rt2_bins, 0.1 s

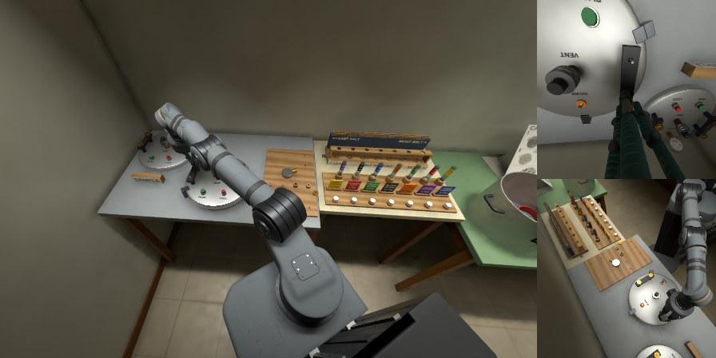R 777 120 113, 20 -7 -98, -23 97 -12, 24. Base. Head -28 51. Camera 6 131 832, 55 -29 -78, -47 -88 0

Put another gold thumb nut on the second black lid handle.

0 128 128 129 129 128 128 226 128 128 128 128 128
